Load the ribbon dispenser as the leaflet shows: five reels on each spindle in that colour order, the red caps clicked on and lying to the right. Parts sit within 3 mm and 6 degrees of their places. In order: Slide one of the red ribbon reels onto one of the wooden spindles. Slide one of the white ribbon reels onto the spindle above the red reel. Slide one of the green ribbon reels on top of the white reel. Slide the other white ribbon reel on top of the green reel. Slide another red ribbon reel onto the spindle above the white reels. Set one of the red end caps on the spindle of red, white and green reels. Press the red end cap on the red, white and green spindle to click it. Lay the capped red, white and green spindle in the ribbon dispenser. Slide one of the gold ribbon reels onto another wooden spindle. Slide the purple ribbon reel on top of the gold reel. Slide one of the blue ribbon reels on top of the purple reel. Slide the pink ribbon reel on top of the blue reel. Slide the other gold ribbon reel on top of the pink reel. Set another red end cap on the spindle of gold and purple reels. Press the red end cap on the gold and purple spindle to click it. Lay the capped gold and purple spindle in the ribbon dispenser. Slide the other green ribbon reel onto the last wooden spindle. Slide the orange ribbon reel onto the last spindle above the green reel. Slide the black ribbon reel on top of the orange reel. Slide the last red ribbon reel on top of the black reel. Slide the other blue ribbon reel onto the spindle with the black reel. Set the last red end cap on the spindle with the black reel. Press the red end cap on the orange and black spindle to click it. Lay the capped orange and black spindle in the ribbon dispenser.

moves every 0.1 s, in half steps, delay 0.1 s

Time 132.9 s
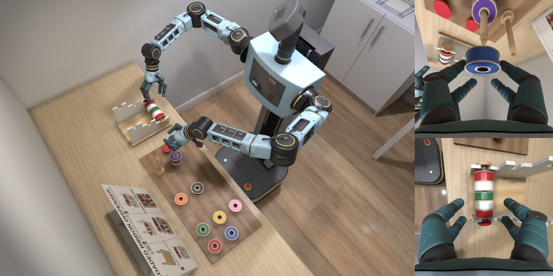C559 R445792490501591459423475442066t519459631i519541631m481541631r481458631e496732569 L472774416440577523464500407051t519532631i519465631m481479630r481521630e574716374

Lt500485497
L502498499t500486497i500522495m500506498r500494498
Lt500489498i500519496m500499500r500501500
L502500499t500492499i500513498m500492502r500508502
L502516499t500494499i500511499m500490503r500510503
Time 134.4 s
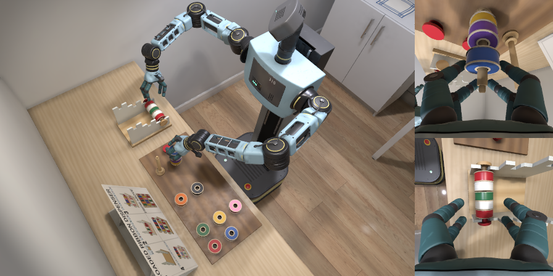C559 R445792490501591459423475442066t519459631i519541631m481541631r481458631e496732569 L471797416441577523463500407050t519531631i519465631m481486628r481515628e571726376

L504524501t500495499i500509499m500493502r500507502
Lt500492499i500513499m500498501r500501501
Lt500489498i500519497m500506499r500494499
Lt500485497i500525495m500512496r500488496
hold
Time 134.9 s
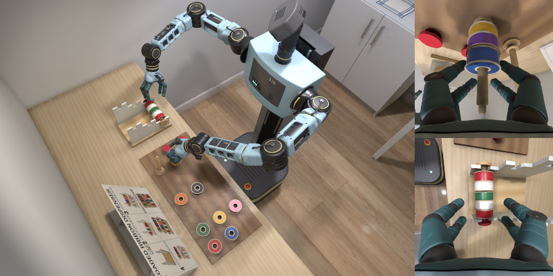C559 R445792490501591459423475442066t519459631i519541631m481541631r481458631e496732569 L471802416441577523464500407050t519532631i519465632m481481630r481519630e570730376

Lt500493499i500512498m500502499r500498499
Lt500501500i500499500m500492502r500507502
Lt500502500i500497500m500489503r500511503
Lt500504500i500495500m500489502r500511502
Lt500510500i500490500m500480502r500520502
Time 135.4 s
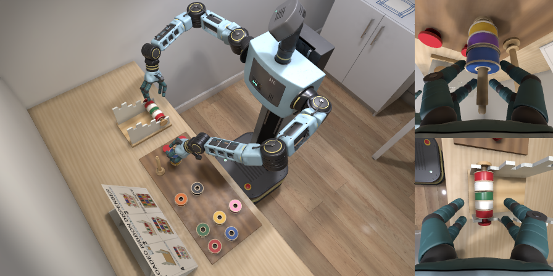C559 R445792490501591459423475442066t519459631i519541631m481541631r481458631e496732569 L471802416441577523464500407054t519533631i519463632m481481629r481519629e570730376

Lt500514500i500486500m500477502r500522502
Lt500508499i500492499r500519501
Li500499499m500488500
Lt500499500r500506500
Li500503500
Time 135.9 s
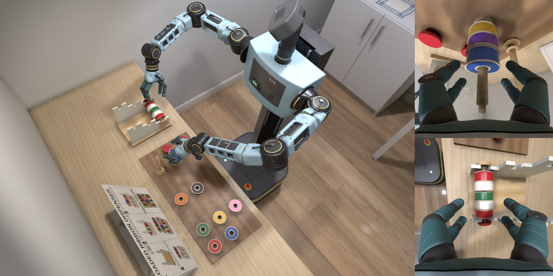C559 R445792490501591459423475442066t519459631i519541631m481541631r481458631e496732569 L471802416441577523464500407075t519544631i519453631m481458631r481542631e570730376

Li500502500
hold
L517496493
L541492484500496500500
L570488468500494500500e549470461
L596488450500492500500e575464448
L613490437500490500500
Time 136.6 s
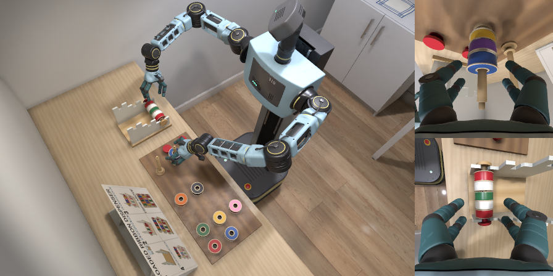C559 R444792490501591459423475442066t519459631i519541631m481541631r481458631e496732569 L476801414441577522465500406072t519544631i519456631m481456631r481544631e574727373

L621496427502486499500
L617500422502484499500
L608504420502482499500e612500461
L590506429500482500500e600500470
L571508443500486500500
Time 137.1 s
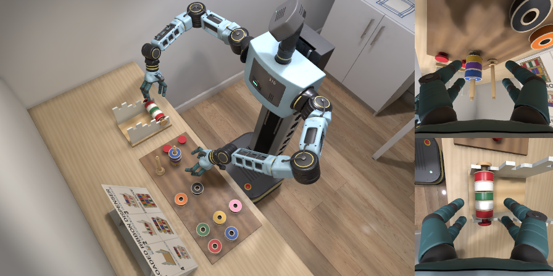C559 R445792490501591459423475442066t519459631i519541631m481541631r481458631e496733569 L498800399438577516474500403072t519544631i519456631m481456631r481544631e596724362

L558508448500488500500
L558512447499488498500
L570516437500486500500
L585520424500482500500
L597524415500482500500e615530503
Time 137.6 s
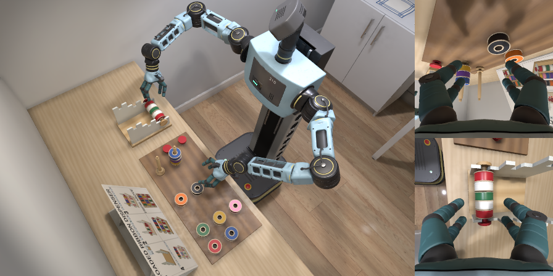C559 R445792490501591459423475442066t519459631i519541631m481541631r481458631e496732569 L512802386437577510484500401072t519544631i519456631m481456631r481544631e612726358

L601530409500486500500e616532513
L602534411e612530521
L601538414500494500500e601524526
L591536425
L576532439500496500500
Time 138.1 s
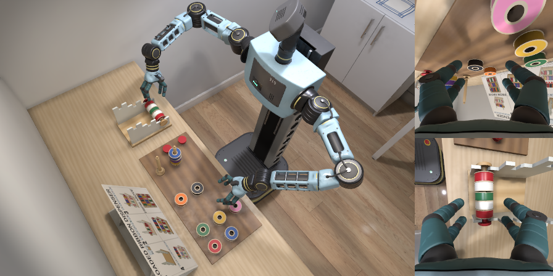C559 R445792490501591459423475442066t519459631i519541631m481541631r481458631e496732569 L532808368436576505493500400072t519544631i519456631m481456631r481544631e635732361

L553522460
L530512479
hold
hold
hold
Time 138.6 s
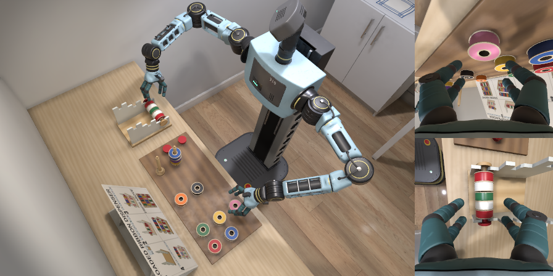C559 R445792490501591459423475442066t519459631i519541631m481541631r481458631e496732569 L542812360435576504494500400072t519544631i519456631m481456631r481544631e644733364

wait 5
L501500502
hold
hold
hold
L501516502
L501532502
L500542500
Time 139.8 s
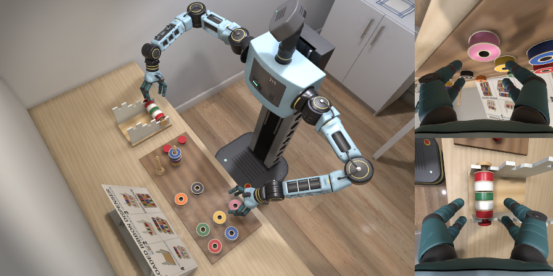C559 R445792490501591459423475442066t519459631i519541631m481541631r481458631e496732569 L542813360436576504495500400072t519544631i519456631m481456631r481544631e644733364

L500540500
L502526499
hold
hold
L502500501
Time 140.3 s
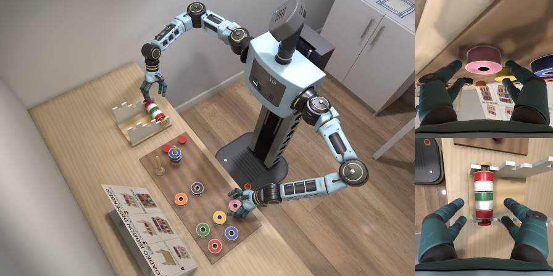C559 R445792490501591459423475442066t519459631i519541631m481541631r481458631e496732569 L542820360436576504495500400072t519544631i519456631m481456631r481544631e640734363

hold
hold
Lt500488500i500512500m500512500r500489500
hold
Lt500489500i500512500m500512500r500489500
Lt500499500i500502500m500502500r500498500
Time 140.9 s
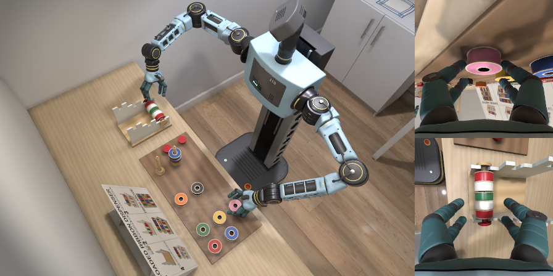C559 R445792490501591459423475442066t519459631i519541631m481541631r481458631e496732569 L542820360436576504495500400054t519534631i519464631m481465631r481536631e640734363

Lt500492498i500513498m500512498r500488498
Lt500483496i500526494m500523494r500477494
Lt500477494i500534490m500531490r500469490
Lt500479494
L497486505t500476494i500537488m500516494r500484494
